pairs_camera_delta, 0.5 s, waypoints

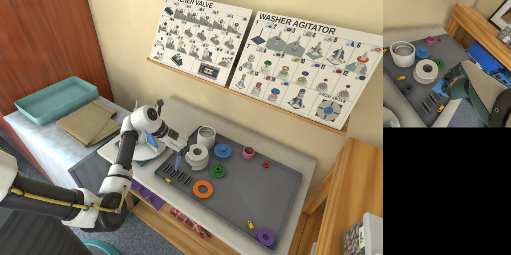R -49 90 864, 0 61 79, 98 16 -13, 2, tips 15 37 124, 24 54 125, 7 54 125, -10 42 56, -22 41 51. Base. Camera 820, 3 -73 -68

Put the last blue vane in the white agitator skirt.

position x=-30 y=-32 z=+11 rotation rx=+1.5 ry=-24.3 rz=-23.1 grip=-2 thumb thumb_x=+2 thumb_y=+18 thumb_z=-7 index index_x=-2 index_y=-8 index_z=-3 middle middle_x=-1 middle_y=-9 middle_z=-5 ring ring_x=+0 ring_y=+0 ring_z=+0 little little_x=+1 little_y=-1 little_z=+1 | base forward=+0 left=+0 turn_left=+0.0
